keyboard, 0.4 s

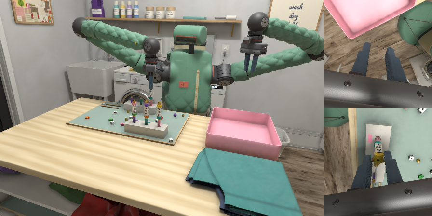R -51 297 1097, 0 100 0, -1 0 -100, 23. L 430 171 1004, 0 100 0, -52 0 85, 27. Camera 1322, 1 36 93, 100 -3 0

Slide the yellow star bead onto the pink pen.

R> d1 f4 w1 x5
